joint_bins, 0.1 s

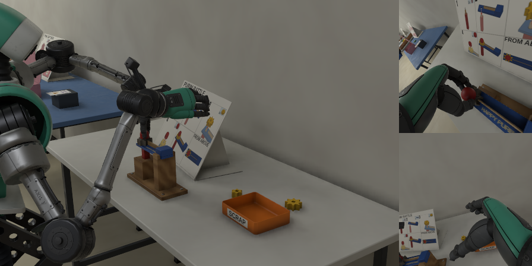R joints 22 37 22 134 -112 74 -125, 478 -226 1130, 34 79 -51, 94 -25 24, 96, tips 15 -12 123, 21 106 124, 4 106 125, -13 107 122, -28 104 102. L joints 115 41 -109 108 71 -103 132, 512 204 933, 1 0 -100, -38 -92 -1, 24, tips 16 -25 124, 24 -64 126, 6 -65 126, -10 -43 56, -22 -42 51. Torso joints 218. Base. Camera -16 -1459 1484, 38 87 -31, 91 -41 -2

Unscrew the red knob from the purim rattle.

130 129 128 128 129 129 129 255 128 128 128 128 128 128 128 128 128 128 128 128 128 128 128 134 123 122 123 138 128 135 30 127 133 129 129 125 129 128 126 129 128 128 128 128 128 128 126 128 128 128
